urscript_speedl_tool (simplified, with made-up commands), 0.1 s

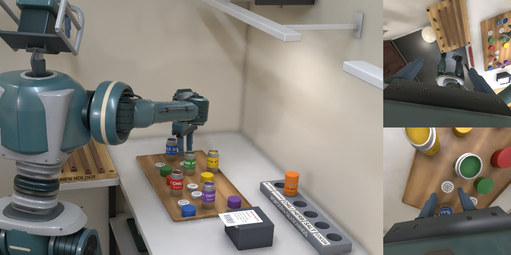R 9 861 2073, 5 100 -5, -52 -2 -86, 50. L -461 416 1991, 0 100 0, 97 0 -23, 110. Base. Camera 933, 1 35 94, 100 -4 0

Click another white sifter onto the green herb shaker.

right: speedl(in_tool([-0.002, 0.009, 0.074, 0.00, 0.00, 0.00]), a=5)
right: rq_move(138)
left: speedl(in_tool([0.000, 0.000, 0.000, 0.00, 0.00, 0.00]), a=5)
left: rq_move(0)
set_base([0.000, 0.000, 0.00])
